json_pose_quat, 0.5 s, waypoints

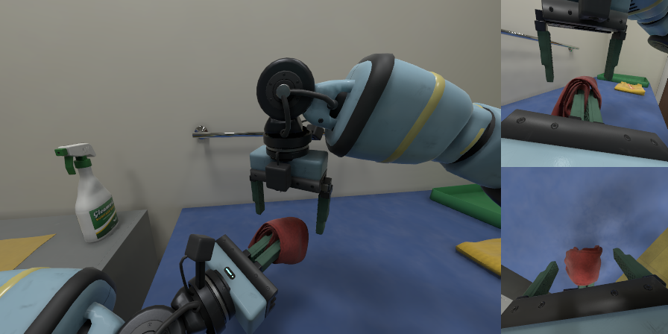R 534 -118 192, 9 -11 -99, -65 -76 2, 103. L 513 -98 158, 56 -82 12, -80 -57 -17, 4. Base. Head -8 18. Camera 266 -13 374, 94 -13 -31, -14 -99 0
{"right": {"position": [0.534, -0.118, 0.192], "rotation": [0.034, 0.936, -0.345, 0.061], "gripper": 0.103}, "left": {"position": [0.513, -0.098, 0.158], "rotation": [0.290, 0.558, -0.360, 0.690], "gripper": 0.004}, "base": [0.000, 0.000, 0.000], "head": [-0.140, 0.315]}

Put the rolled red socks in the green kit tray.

{"right": {"position": [0.535, -0.121, 0.165], "rotation": [0.037, 0.909, -0.411, 0.055], "gripper": 0.100}, "left": {"position": [0.513, -0.099, 0.158], "gripper": 0.000}}
